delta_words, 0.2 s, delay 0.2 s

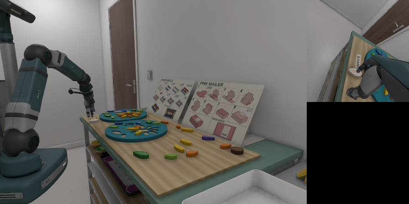R -403 291 1224, 8 97 -25, 0 25 97, 35, tips 15 12 124, 15 81 126, 7 43 74. Base. Camera 362, 0 17 98, 100 3 0

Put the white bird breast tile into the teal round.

R right 10 down 5 away 30 tipaway 13 ccw 17 tipright 12 open 1t500500500i500500500m500500500 B500500500
